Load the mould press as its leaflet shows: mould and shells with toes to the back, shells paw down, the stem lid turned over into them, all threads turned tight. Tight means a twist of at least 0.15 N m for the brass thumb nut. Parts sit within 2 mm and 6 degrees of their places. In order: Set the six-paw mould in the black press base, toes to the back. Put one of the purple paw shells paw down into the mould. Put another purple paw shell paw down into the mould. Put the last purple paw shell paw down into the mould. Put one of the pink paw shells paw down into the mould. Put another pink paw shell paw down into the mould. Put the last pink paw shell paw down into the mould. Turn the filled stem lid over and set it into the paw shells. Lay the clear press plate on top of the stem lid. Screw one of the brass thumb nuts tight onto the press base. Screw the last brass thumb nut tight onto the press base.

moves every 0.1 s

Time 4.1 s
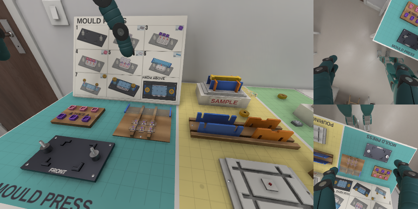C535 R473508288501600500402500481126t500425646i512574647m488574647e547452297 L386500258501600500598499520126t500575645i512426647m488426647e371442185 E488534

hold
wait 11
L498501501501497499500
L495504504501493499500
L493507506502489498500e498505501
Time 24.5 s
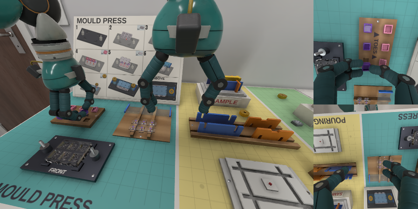C535 R511533295501600499401501515079t500451645i512547647m488547647e585470296 L450552312500600500516500599011t500515629i512487630m488487631e400492257 E488534

L515482464t500496498
R500500500 L519490454i500503499m500503499
L519497454
L515506463i500504498m500504498
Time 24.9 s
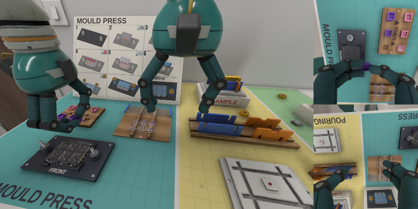C535 R511533295501600499401501515079t500451645i512547647m488547647e585470296 L458547295500600501516500599011t500515629i512487631m488487631e395492253 E488534

L510512475t500495498
L506516487t500496498m500503498
L503516496t500497499i500503499m500503499
L500511500t500497498
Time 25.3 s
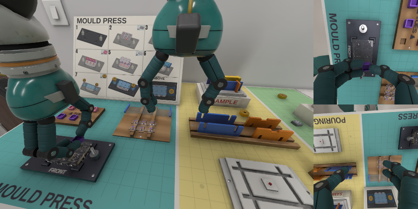C535 R511533295501600499401501515079t500451645i512547647m488547647e585470296 L461553288500600500516500599011t500515629i512487631m488487630e395496251 E488534

hold
L500500500
hold
hold
hold
